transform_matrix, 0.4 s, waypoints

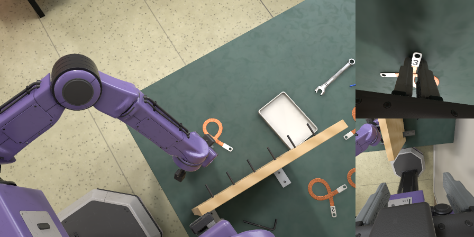R 392 -162 550, 0 0 -100, 0 -100 0, 94. L 553 36 16, 35 5 -94, -14 99 0, 13. Camera 377 -80 1094, 14 21 -97, 82 -58 -1
right matrix: 1.000 -0.001 0.001 0.392 -0.001 -1.000 0.000 -0.162 0.001 0.000 -1.000 0.550; gripper: 0.094
left matrix: -0.927 -0.139 0.349 0.553 -0.130 0.990 0.049 0.036 -0.352 0.000 -0.936 0.016; gripper: 0.013

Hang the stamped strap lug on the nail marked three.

left matrix: -0.917 -0.224 0.329 0.554 -0.253 0.966 -0.047 0.035 -0.308 -0.126 -0.943 0.058; gripper: 0.000
